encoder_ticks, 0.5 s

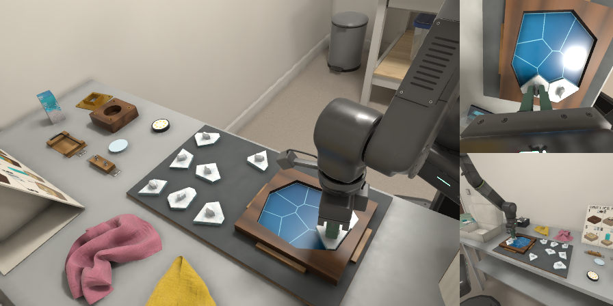R joints -17 38 99 0 43 64, 496 63 850, 0 0 -100, -73 -68 0, 11. Torso joints 421. Base. Camera 787 331 1386, -29 -68 -67, -88 47 -10
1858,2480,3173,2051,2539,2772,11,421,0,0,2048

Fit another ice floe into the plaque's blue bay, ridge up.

1856,2484,3176,2051,2533,2775,25,421,0,0,2048
